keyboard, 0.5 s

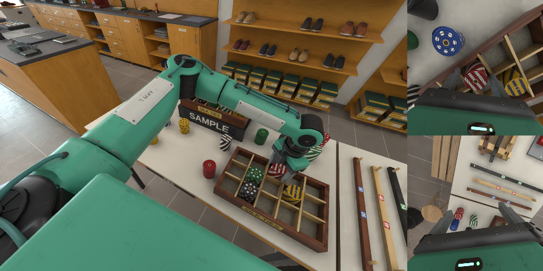R 660 301 321, -1 100 0, -4 0 -100, 110. L 276 497 279, 0 100 0, 25 0 -97, 70. Base. Camera 563, 0 74 67, 100 0 0

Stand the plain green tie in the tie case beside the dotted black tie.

L> d1 r35 w1
